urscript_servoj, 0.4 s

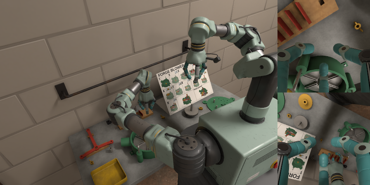R joints 116 23 -75 106 -109 134 131, 376 -66 390, 0 0 -100, 0 100 0, 31, tips 0 -24 147, 20 12 147, -20 12 147. L joints 82 23 -81 80 -137 116 -67, 568 119 118, 0 0 -100, 10 -99 0, 40, tips 0 28 147, 24 -14 146, -24 -14 146. Torso joints 274. Base. Camera -215 447 876, 76 -28 -59, -41 -91 -10
servoj([2.0189, 0.3943, -1.3004, 1.8515, -1.9044, 2.3466, 2.2901]) # right
rq_move(199) # right
set_thumb([0.000, -0.024, 0.147]) # right
set_index([0.020, 0.012, 0.147]) # right
set_middle([-0.020, 0.012, 0.147]) # right
servoj([1.4393, 0.4050, -1.4106, 1.4046, -2.3883, 2.0259, -1.1626]) # left
rq_move(183) # left
set_thumb([0.000, 0.028, 0.147]) # left
set_index([0.024, -0.014, 0.146]) # left
set_middle([-0.024, -0.014, 0.146]) # left
set_torso([0.274])
set_base([0.000, 0.000, 0.0000])

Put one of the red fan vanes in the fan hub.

servoj([2.0180, 0.4024, -1.2985, 1.8574, -1.9031, 2.3466, 2.2889]) # right
rq_move(197) # right
set_thumb([0.000, -0.024, 0.146]) # right
set_index([0.021, 0.012, 0.147]) # right
set_middle([-0.021, 0.012, 0.147]) # right
servoj([1.4411, 0.4005, -1.4123, 1.4045, -2.3898, 2.0282, -1.1594]) # left
set_index([0.025, -0.014, 0.146]) # left
set_middle([-0.025, -0.014, 0.147]) # left
set_base([0.005, 0.088, -0.0823])
